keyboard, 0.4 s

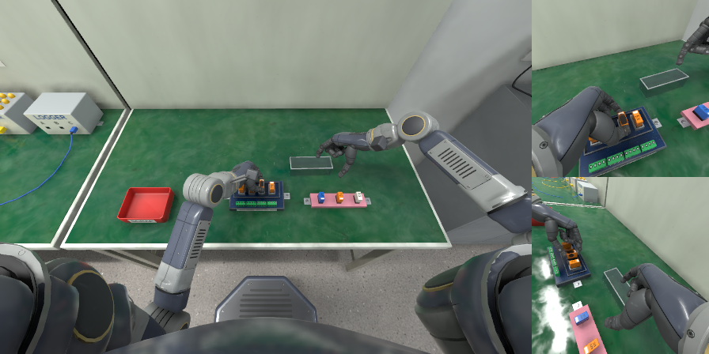R 197 517 378, -30 93 -21, -63 -3 77, 52, tips 15 1 124, 15 92 125, 6 43 74, -10 40 66, -22 39 60. L -17 567 334, 52 86 1, 1 0 -100, 11, tips 15 -30 124, 15 -67 125, 7 -45 62, -10 -43 56, -22 -42 51. Base. Head 0 57. Camera 632, 0 84 54, 100 0 0

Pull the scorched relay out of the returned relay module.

R> d9 f4 s15 i5 q25 j1 x27 thumb 0 14 0 index 0 -14 0 middle 0 0 -1 ring 0 1 -1 little -1 0 -1 L> a11 r36 s1 x11
